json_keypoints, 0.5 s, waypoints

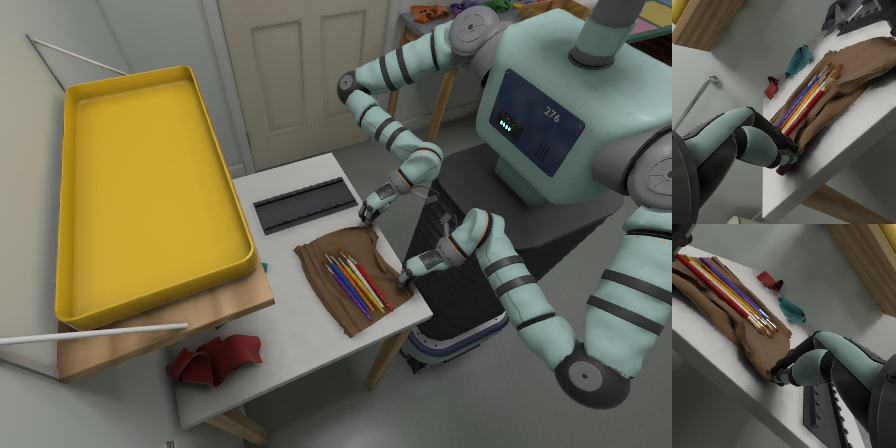R 372 -92 25, 25 0 -97, 97 0 25, 0, tips 11 37 105, 18 42 105, 3 37 105. L 373 91 24, 26 0 -97, -97 -1 -26, 0, tips 10 -31 105, 19 -37 104, 7 -41 107. Base. Camera 673 336 709, -26 -53 -80, -91 40 3
{"right": {"points": [342.0, -92.5, 141.3, 362.6, -92.2, 22.7, 382.0, -92.1, 27.7], "thumb": [10.8, 37.1, 104.9], "index": [18.3, 41.6, 105.4], "middle": [2.5, 36.9, 104.9]}, "left": {"points": [342.7, 90.5, 140.0, 363.6, 90.6, 21.4, 383.0, 90.7, 26.5], "thumb": [10.0, -31.2, 105.5], "index": [18.6, -37.1, 103.8], "middle": [6.9, -40.9, 106.6]}, "base": [0.0, 0.0, 0.000]}

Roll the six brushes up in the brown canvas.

{"right": {"points": [331.6, -100.2, 142.1, 344.6, -100.2, 22.4, 364.2, -100.3, 26.2], "thumb": [14.5, 55.5, 97.6], "index": [16.1, 27.9, 99.1], "middle": [4.1, 32.8, 102.8]}, "left": {"points": [337.9, 89.5, 141.6, 350.5, 90.0, 21.9, 370.7, 90.1, 25.8], "thumb": [14.1, -52.0, 97.4], "index": [15.8, -28.0, 98.8], "middle": [4.6, -32.0, 101.8]}, "base": [-0.7, 0.0, 0.000]}
